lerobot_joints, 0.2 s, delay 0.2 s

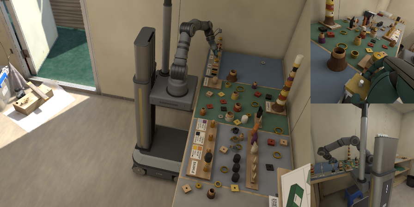R joints -91 36 -21 84 -23 87 170, 279 367 117, 44 9 -89, 12 -99 -4, 20, tips 14 16 91, 14 60 91, 5 38 53. Torso joints 462. Base. Camera 263 -1418 1318, -17 69 -70, 97 25 1
{"j1.pos": -91.2, "j2.pos": 35.7, "j3.pos": -21.1, "j4.pos": 83.6, "j5.pos": -22.7, "j6.pos": 87.3, "j7.pos": 169.9, "grip.pos": 25, "thumb_x.pos": 14.2, "thumb_y.pos": 16.2, "thumb_z.pos": 90.8, "index_x.pos": 14.0, "index_y.pos": 60.3, "index_z.pos": 91.1, "middle_x.pos": 5.4, "middle_y.pos": 37.8, "middle_z.pos": 53.2, "t1.pos": 461.7, "forward.pos": 0.0, "left.pos": 0.0, "turn_left.pos": 0.0}

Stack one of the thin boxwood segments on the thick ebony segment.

{"j1.pos": -89.3, "j2.pos": 40.9, "j3.pos": -19.9, "j4.pos": 82.7, "j5.pos": -20.1, "j6.pos": 84.5, "j7.pos": 170.2, "grip.pos": 6, "thumb_x.pos": 14.1, "thumb_y.pos": 22.8, "thumb_z.pos": 88.8, "index_x.pos": 14.9, "index_y.pos": 53.6, "index_z.pos": 89.3, "middle_x.pos": 5.4, "middle_y.pos": 38.2, "middle_z.pos": 53.8, "t1.pos": 461.6, "forward.pos": -0.1, "left.pos": 0.0, "turn_left.pos": 0.0}
